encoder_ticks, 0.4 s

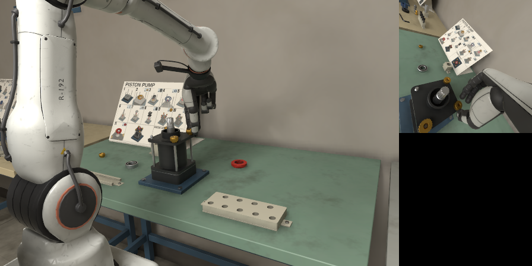R joints 4 3 109 19 50 -71, 608 58 169, -1 -1 -100, 83 56 -1, 26, tips 21 40 177, 33 88 177, 8 87 177, -14 57 94, -30 56 84. Torso joints 406. Base. Camera -225 -461 432, 82 49 -28, 50 -86 -5
2095,2081,3285,2267,2621,1246,26,21,40,177,33,88,177,8,87,177,-14,57,94,-30,56,84,406,0,0,2048

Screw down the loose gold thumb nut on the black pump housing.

2066,2058,3311,2264,2596,1284,26,23,44,176,33,90,178,8,90,178,-14,57,93,-30,56,84,406,0,0,2048
